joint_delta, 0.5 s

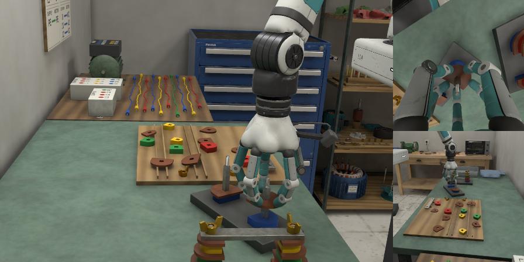R joints -36 41 109 3 29 23, 462 299 86, -1 3 -100, 98 18 -1, 43, tips 0 -30 146, 29 -10 146, 19 24 146, -20 20 145, -28 -6 145. Torso joints 763. Base. Camera 671 1071 451, -9 -95 -31, -100 9 4

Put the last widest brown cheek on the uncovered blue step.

R500541489504469496485t500504498i493503496m495494497r506497497l506499498 B500500500
